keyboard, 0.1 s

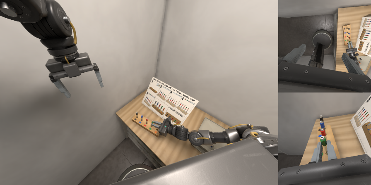R 114 693 328, -75 42 51, 56 0 83, 15. L -208 248 259, 4 100 -8, 88 0 48, 110. Base. Camera 791, 0 72 69, 100 0 0

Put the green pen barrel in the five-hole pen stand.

R> f2 x6
